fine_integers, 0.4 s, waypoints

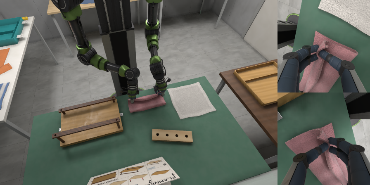R 331 -2 844, -13 1 -99, -93 34 12, 0, tips 0 2 142, 12 18 146, -12 17 146. L 331 198 844, -13 0 -99, 95 28 -12, 0, tips 0 -1 143, 12 -18 146, -12 -19 146. Base. Camera 954 -84 1773, -58 12 -80, 25 97 -4
33134,-213,84409,17487,-24848,-1220,0,0,202,14217,1152,1767,14581,-1152,1744,14551,33133,19785,84410,-18166,-24297,1123,6,0,-107,14297,1151,-1792,14601,-1152,-1853,14557,0,0,0

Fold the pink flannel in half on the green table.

32312,-316,83299,17440,-24756,-1261,0,0,1103,13682,1152,730,14176,-1152,816,14245,32225,19787,83285,-18137,-24258,1199,0,0,-1191,13701,1152,-665,14219,-1152,-884,14253,4,19,1
